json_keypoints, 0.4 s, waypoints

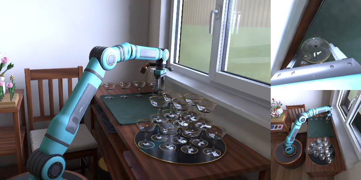R 427 839 865, 0 0 -100, -18 -98 0, 86. Base. Camera 743 -934 1295, -26 93 -25, 96 28 3
{"arm": {"points": [427.4, 839.1, 984.7, 436.6, 891.6, 864.8, 417.3, 787.1, 864.7]}, "base": [0.0, 0.0, 0.000]}

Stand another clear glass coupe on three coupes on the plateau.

{"arm": {"points": [432.3, 828.5, 1004.5, 441.9, 878.4, 884.4, 421.5, 778.4, 884.6]}}
